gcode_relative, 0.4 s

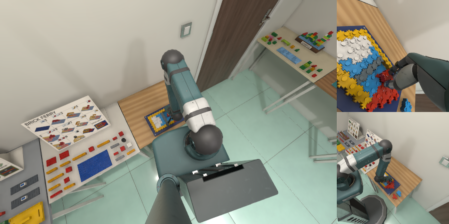R 402 32 59, 7 -18 -98, 95 32 1, 17, tips 16 28 126, 22 61 127, 3 59 126. Base. Camera -2 156 994, 40 -11 -91, -27 -96 0

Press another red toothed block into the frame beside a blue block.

G91 G1 X0.1 Y-1.5 Z-0.1 A0.0 B0.0 C-0.3 S2.1
